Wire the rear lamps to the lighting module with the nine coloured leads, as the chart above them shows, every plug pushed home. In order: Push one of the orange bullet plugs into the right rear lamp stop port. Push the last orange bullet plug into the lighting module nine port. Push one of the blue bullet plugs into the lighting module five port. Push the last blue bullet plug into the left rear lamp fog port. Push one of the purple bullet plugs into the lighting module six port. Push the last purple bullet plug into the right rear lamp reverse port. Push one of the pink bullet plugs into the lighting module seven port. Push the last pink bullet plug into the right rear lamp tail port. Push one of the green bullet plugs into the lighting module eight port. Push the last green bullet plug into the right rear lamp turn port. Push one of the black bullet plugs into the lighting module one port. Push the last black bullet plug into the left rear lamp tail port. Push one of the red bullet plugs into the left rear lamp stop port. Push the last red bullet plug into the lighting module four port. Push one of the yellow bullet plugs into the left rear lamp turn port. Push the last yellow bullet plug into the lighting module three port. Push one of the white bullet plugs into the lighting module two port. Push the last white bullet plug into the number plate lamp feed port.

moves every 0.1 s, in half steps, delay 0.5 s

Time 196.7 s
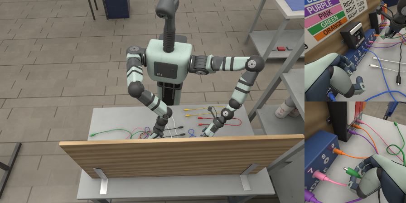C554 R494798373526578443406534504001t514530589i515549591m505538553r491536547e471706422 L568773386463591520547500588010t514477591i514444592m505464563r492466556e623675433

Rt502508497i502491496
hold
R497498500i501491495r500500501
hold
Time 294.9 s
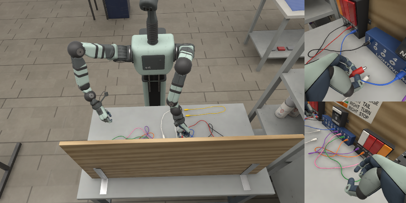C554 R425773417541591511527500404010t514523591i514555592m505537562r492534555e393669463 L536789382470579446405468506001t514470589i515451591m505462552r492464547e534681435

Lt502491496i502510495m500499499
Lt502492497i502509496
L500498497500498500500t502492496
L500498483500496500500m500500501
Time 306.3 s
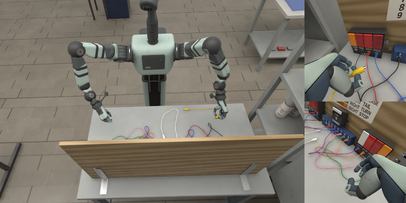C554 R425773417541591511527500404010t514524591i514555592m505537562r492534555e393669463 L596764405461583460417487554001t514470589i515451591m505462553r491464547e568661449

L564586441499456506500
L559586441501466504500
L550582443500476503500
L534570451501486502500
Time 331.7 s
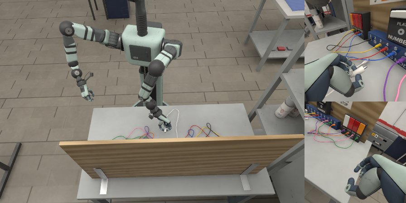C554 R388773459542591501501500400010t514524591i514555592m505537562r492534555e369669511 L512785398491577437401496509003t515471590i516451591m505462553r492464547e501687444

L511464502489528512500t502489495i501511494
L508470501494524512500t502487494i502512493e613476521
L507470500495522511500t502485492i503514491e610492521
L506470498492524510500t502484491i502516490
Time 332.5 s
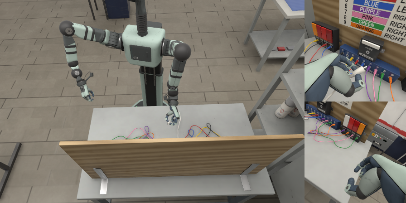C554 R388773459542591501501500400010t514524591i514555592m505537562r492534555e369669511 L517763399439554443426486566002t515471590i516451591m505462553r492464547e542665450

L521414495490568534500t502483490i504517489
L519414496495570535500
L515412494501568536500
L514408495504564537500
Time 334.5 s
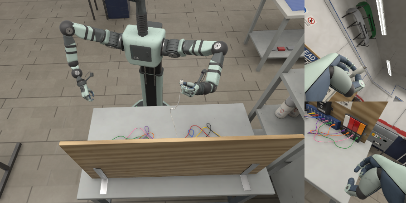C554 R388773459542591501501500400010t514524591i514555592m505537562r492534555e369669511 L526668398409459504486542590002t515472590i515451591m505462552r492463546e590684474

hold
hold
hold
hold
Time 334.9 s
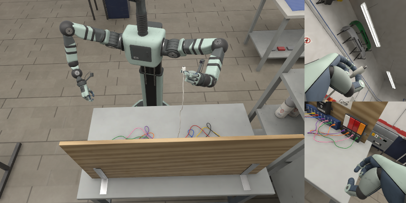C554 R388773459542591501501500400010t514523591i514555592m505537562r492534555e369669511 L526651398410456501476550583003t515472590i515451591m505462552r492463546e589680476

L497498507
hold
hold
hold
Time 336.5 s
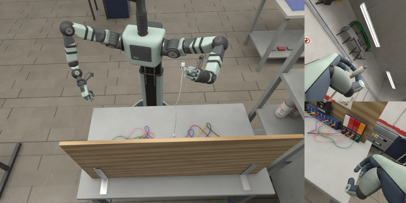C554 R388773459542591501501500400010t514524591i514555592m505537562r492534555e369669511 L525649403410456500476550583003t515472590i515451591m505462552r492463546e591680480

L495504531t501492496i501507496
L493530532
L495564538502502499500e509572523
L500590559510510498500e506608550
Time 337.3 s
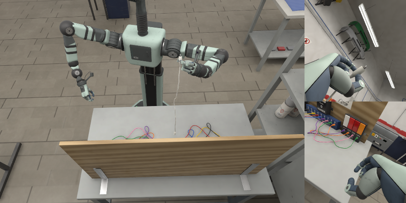C554 R388773459542591501501500400010t514524591i514555592m505537562r492534555e369669511 L522653414410457500476550583003t515472590i515451591m505462552r492463546e600713485

L561592555543546470500t502485492i503514492
L574592539539540468500t502484491i503515490
L583590527533532467500t503482490i504517489
L589586516524520468500
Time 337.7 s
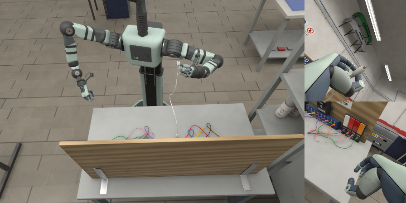C554 R388773459542591501501500400010t514523591i514555592m505537562r492534555e369669511 L525673429409460507492536593003t515472590i515451591m505462552r492463546e599736507

L592584502519508467500
L590582486513500466500t502482490
L584582470511496468500
L577582453513492469500
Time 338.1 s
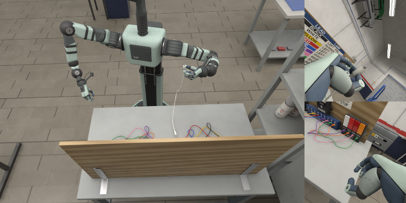C554 R388773459542591501501500400010t514524591i514555592m505537562r492534555e369669511 L536690440407472522520509597002t515471590i515451591m505462552r492463546e597738519

L568584440510486469500
L555582432507474468500
L546580429501460467500
L530578425499446467500
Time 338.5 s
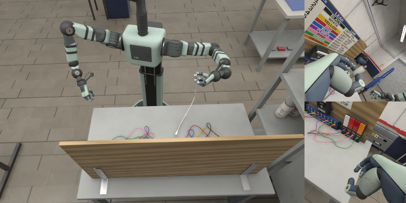C554 R388773459542591501501500400010t514524591i514555592m505537562r492534555e369669511 L555709441404489526527489595002t516471590i515451591m505462552r492463546e601725525

L515578424499436464500
L498576421502430464500
L483574419505428465500
L465574419510428469500
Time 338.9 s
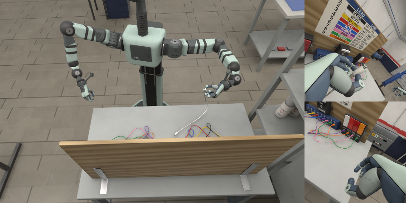C554 R388773459542591501501500400010t514524591i514555592m505537562r492534555e369669511 L570730426402512513510476597002t515471590i515451591m505462552r492463546e604712516

L453574426515430470500
L442572435519430472500
L435572445522432475500
L434562458521440481500
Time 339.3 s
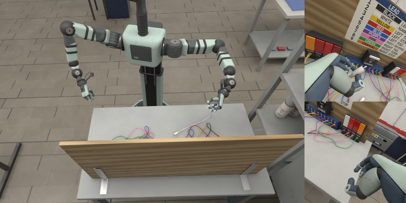C554 R388773459542591500501500400010t514524591i514555592m505537562r492534555e369669511 L573748409412537471462479590002t515471590i515451591m505462552r492463546e603715515

L442550470517450486500
L450542474515454487500
L458552468519450489500
L464566459525444490500
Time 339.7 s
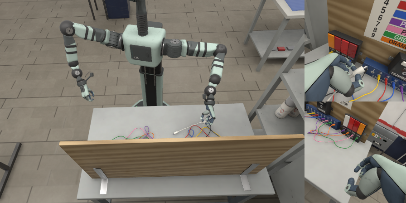C554 R388773459542591501501500400010t514524591i514555592m505537562r492534555e369669511 L565765393444559442421483559002t515471590i515451591m505462552r492463546e602712492

L474580452523448491500e337520379
L485584447515464494500e360524422
L497574446506482498500e401530457
L502558454
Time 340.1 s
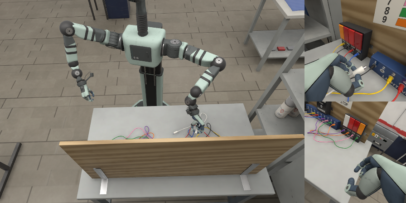C554 R388773459542591501501500400010t514524591i514555592m505537562r492534555e369669511 L555777386473573437404487526002t515471590i515451591m505462552r492463546e583709457

L505534469
L502514486
Lt502484491i503515490
Lt502489495i502511494
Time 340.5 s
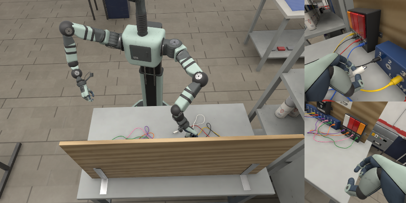C554 R388774459542591501501500400010t514523591i514555592m505537562r492534555e369669511 L551794376496582443400491495002t515471590i515451591m505462552r492463546e556714440

Lt501493497i501507496
Lt502493497
hold
L504496502
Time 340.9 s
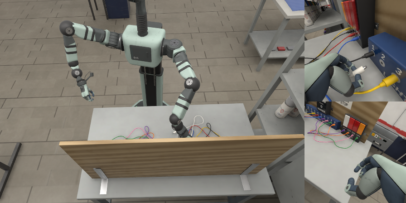C554 R388773459542591501501500400010t514524591i514555592m505537562r492534555e369669511 L552801370496582443401491494002t515471590i515451591m505462552r492463546e551718438

hold
hold
hold
L501504487503504500500
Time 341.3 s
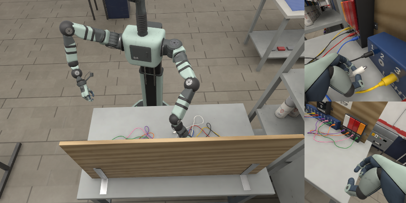C554 R388773459542591501501500400010t514524591i514555592m505537562r492534555e369669511 L552801370496582443401491494002t515471590i515450591m505462552r492463546e551718438

L503508473504506499500
L503510466506508498500
L501510467506510501500
L502506474
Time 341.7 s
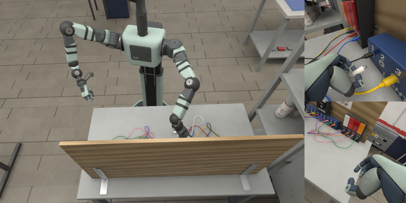C554 R388773459542591501501500400010t514523591i514555592m505537562r492534555e369669511 L552801370496582443401491494003t516471590i515451591m505462552r492463546e551717438

L502500482
L501496487t500491496i502509496
L501498492t500490495i502510495
L504502495502500499500t500491496i501509496
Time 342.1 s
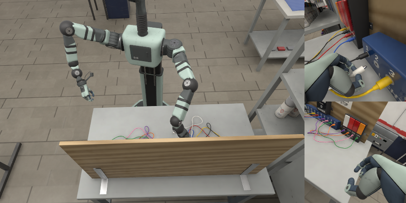C554 R388773459542591501501500400010t514524591i514555592m505537562r492534555e369669511 L552802365494583445400491497003t516471590i515451591m505462552r492463546e548719438

L503500498t501490495i502510495
Lt502488495i503511494
Lt502487493i503513492
Lt502484492i500514491
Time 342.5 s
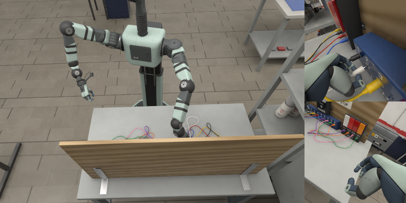C554 R388773459542591501501500400010t514524591i514555592m505537562r492534555e369669511 L552803360492584446400491500002t515471590i516451591m505462552r492463546e544721437

Lt502482490i499517488
L501500504
L501498509t504483490
L501498509
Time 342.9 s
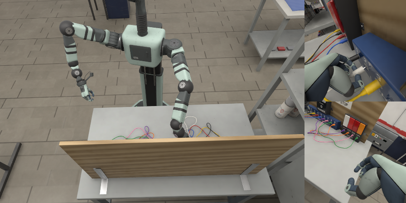C554 R388773459542591501501500400010t514524591i514555592m505537562r492534555e369669511 L552803360493585447400492500002t515471590i519451592m505462552r492463546e543722437

L501498509t503487493i503513492
Lt502492496i502509496
hold
L503500500
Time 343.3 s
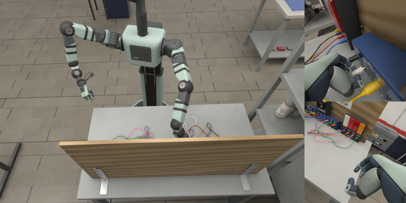C554 R388773459542591501501500400010t514524591i514555592m505537562r492534555e369669511 L552803360493584447400491500001t514470590i515451591m505462552r492463546e543722437

Li501509495
L503498498
L501498494
hold
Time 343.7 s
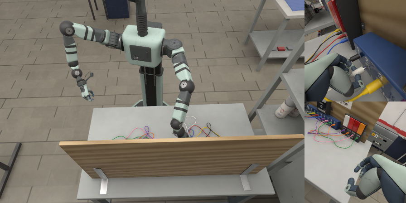C554 R388773459542591501501500400010t514524591i514555592m505537562r492534555e369669511 L552803361493584447400491500002t514471590i515451591m505462552r492463546e544721437

Lt502489495i501510494
Lt503487494i502512493
L502500499t503485493i503514492
Lt503484491i503515490
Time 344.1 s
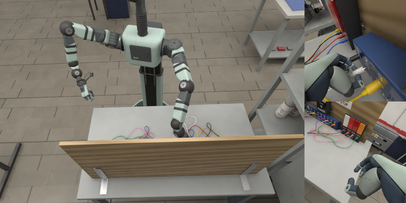C554 R388773459542591501501500400010t514524591i514555592m505537562r492534555e369669511 L552803360493585447400491500002t514471590i516451592m505462552r492463546e544721437

Lt504482490i504517489
L502498499t504482489i504517488
L500494497498498501500t504482490
L498488494496496501500
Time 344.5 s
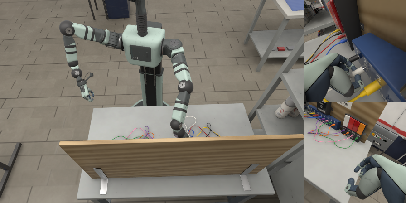C554 R388773459542591501501500400010t514523591i514555592m505537562r492534555e369669511 L552803360493585447400491500002t514471590i515451591m505462552r492463546e543722437

L496484491
L495484489493496500500
L494488485
L495492482491498501500
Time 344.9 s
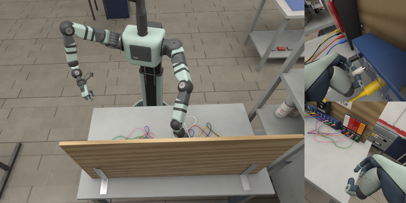C554 R388773459542591501501500400010t514524591i514555592m505537562r492534555e369669511 L552803360493585447400491500001t514471589i515451591m505462552r492463546e542722437

L493492480
L494492477493500500500
hold
L494492485496500501500
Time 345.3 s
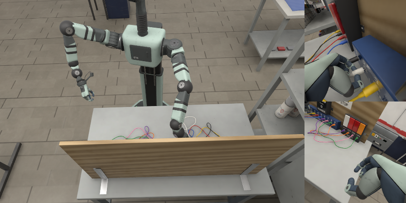C554 R388773459542591501501500400010t514524591i514555592m505537562r492534555e369669511 L552802359494583445400492497001t513471590i515451591m505462552r492463546e541722437

hold
hold
L498494494t505483490
L502496499t504486493i503514492m500500502r500501502
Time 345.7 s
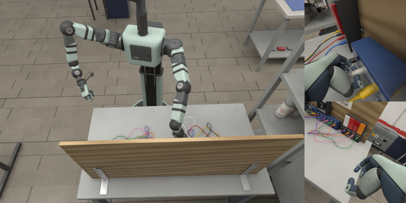C554 R388773459542591501502500400010t514524591i514555592m505537562r492534555e369669511 L552802357495582442400492496001t512470589i515450591m505462552r492463546e538724437

L502498503t503496498i501505497m500501506r500502505
L503494508t503505501i500496500r500504506
L502478520498502501500t502506501i499494500m500501507r500502506
L501462536500506500500t502506501i499494500m500502504r500500506
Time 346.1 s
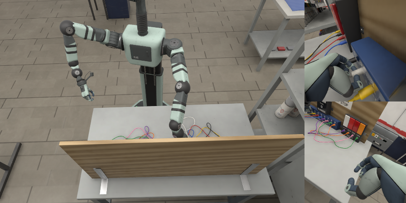C554 R388773459542591500501500400010t514524591i514555592m505537562r492534555e369669511 L552802357496581442400492496001t512470589i515450591m505462552r492463546e539724437

L500456552502522499500m500500504
L495458559502536496500t500501500i500499500r500500502
L494462565502546496500i500501500m500499501
L487474575502558496500r500500499
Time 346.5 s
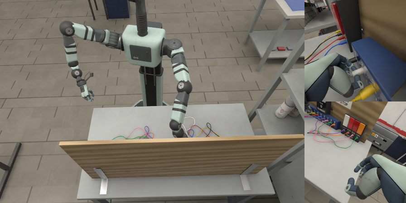C554 R388774459542591501501500400010t514523591i514555592m505537562r492534555e369669511 L552801358495581441400491497004t514472590i515448592m505463558r492467551e544721437

L480486587502570496500
L475498593503578493500e614486589
L473506594501580494500
L472512596500580493500
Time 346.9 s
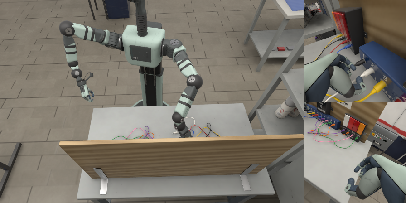C554 R388773459542591501501500400010t514524591i514555592m505537562r492534555e369669511 L552794366488581443401493510011t515477591i514443592m505464562r492466556e557711440

L469516592498578494500
L468528583497572495500
L469542571495564496500
L476554546497542495500
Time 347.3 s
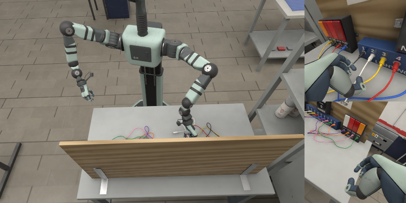C554 R388773459542591501501500400010t514523591i514555592m505537562r492534555e369669511 L548790383467583455416496554010t514477590i514444592m505464562r492466555e579704454

L487554519499520498500
L493536505
L497514502
hold
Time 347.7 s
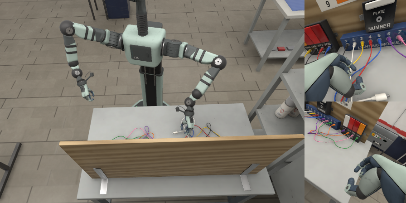C554 R388773459542591501501500400010t514524591i514555592m505537562r492534555e369669511 L541794403453585477455498589010t514477590i514444592m505464562r492466555e594708472

hold
hold
hold
L499500498
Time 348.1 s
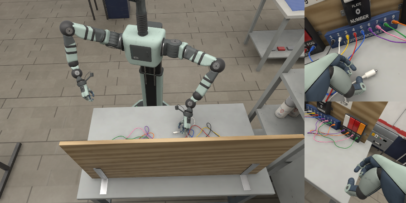C554 R388773459542591501501500400010t514524591i514555592m505537562r492534555e369669511 L537805409450586486473500596010t514477590i514444592m505464562r492466555e592711468

hold
hold
hold
L500498503t500499500i500501500
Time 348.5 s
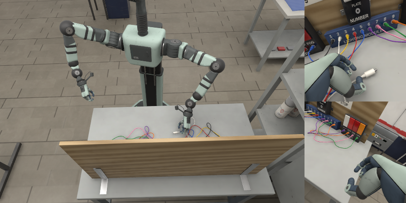C554 R388773459542591501501500400010t514524591i514555592m505537562r492534555e369669511 L537805409450586486473500596010t514477590i514444592m505464562r492466555e592711468

L496500501500502500500
L491504501500504500500t500494498i501506498m500500499r500500499
L490504500t500498500i500502500m500499500r500500501
L490504500499504498500t500498499i500503499m500499500r499500500
L490502500499504498500t500503501i500499501m500500501r500500501
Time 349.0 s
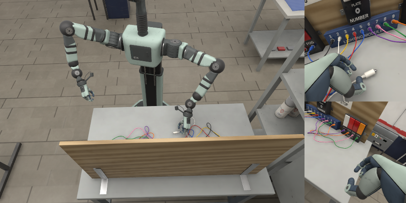C554 R388773459542591501501500400010t514524591i514555592m505537562r492534555e369669511 L537805409450586486473500596010t514477590i514444592m505464562r492466555e591711468

L488504501500504500500t500502500i500501500
L488504501500504500500t501497499i501505498m500500499r500500499
L488504501500504500500t500499500i500499500m500501500r500500499
L490504500500504500500i500498501m500500501r499500500
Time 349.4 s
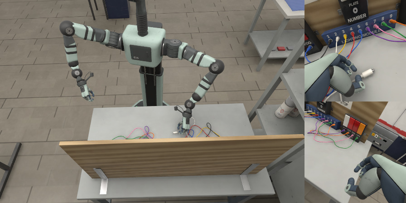C554 R388773459542591501501500400010t514524591i514555592m505537562r492534555e369669511 L535806408450586487475500597005t514473590i515448591m505463562r492466555e590711466

L490504500500504500500t500501501m500500501r500500501
L493506500
L497506502
L500508503
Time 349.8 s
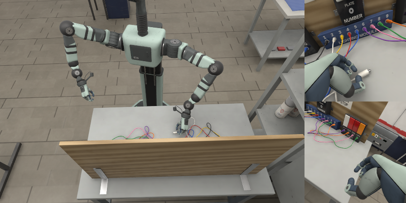C554 R388773459542591501501500400010t514524591i514555592m505537562r492534555e369669511 L533807408450586489478500598003t515473589i515450590m505463562r492466555e588711463

L500508500
L500508500
L498508501
L500510503
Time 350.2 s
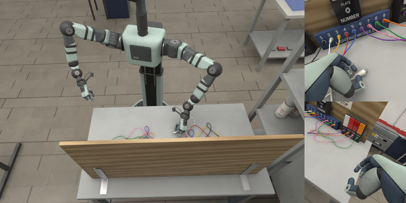C554 R388773459542591501501500400010t514524591i514555592m505537562r492534555e369669511 L531808408450586490480500598006t515474590i515447592m505464563r491466556e587712462

L500510503
L500510503
L498508501
L501498502
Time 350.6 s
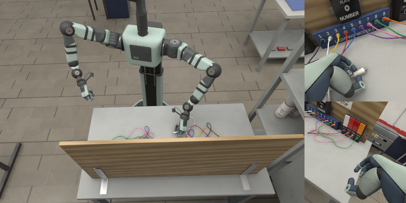C554 R388773459542591501501500400010t514524591i514555592m505537562r492534555e369669511 L531810408450586490480500598006t515474590i515447592m505464563r492466556e586713460

Lt499500501
Li499500500
hold
hold
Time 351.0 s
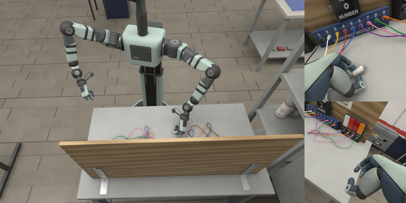C554 R388773459542591501501500400010t514524591i514555592m505537562r492534555e369669511 L531812408450586489480500598005t515474590i515448591m505464562r492466556e584714459

hold
Li500501500
Lt500496500i501504500
Li501505500
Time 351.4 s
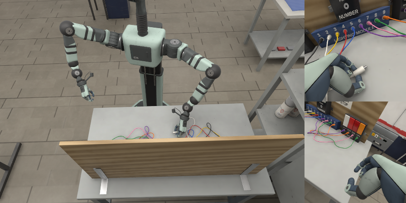C554 R388773459542591501501500400010t514523591i514555592m505537562r492534555e369669511 L531812407450586490480500598006t515474591i515447592m505464562r492466556e585714459

Lt500500499i500501500
Lt500496497i500504497m500500499r500500499
Lt500492496i501508495m500500497r500500497
L500498503t501492496
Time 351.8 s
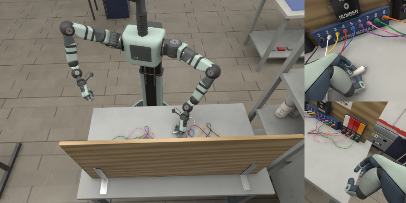C554 R388773459542591501501500400010t514524591i514555592m505537562r492534555e369669511 L531812408450586490480500598004t515473591i515448592m505464563r492466556e585714459

Lt501492497m500500497r500500498
Lt501495498i501505498m500500497r500500498
Lr500500498
Lm500500497r500500498
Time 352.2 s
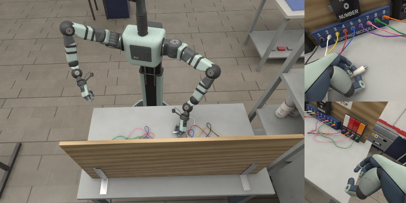C554 R388773459542591501501500400010t514524591i514555592m505537562r492534555e369669511 L531812408450586490480500598003t515472590i515450591m505463562r492466555e585714459

Li501505498r500500498
Lm500500498r500500498
Lm500500498r500499498
L501480502t500492497i501508496r500499498
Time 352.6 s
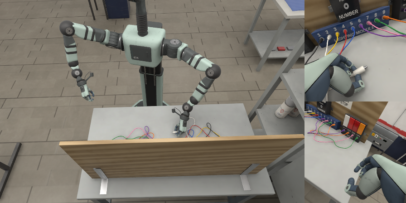C554 R388773459542591501501500400010t514524591i514555592m505537562r492534555e369669511 L531812408450586490480500598002t515472590i515450591m505463558r492466552e585714459

L500456503500498500500t501492496m500499498
L497428500502480503500t501491496i502509495r500499499
L495410496506454505500r500499499
L493408490507444507500
L491422484506446505500t502489495i502511494
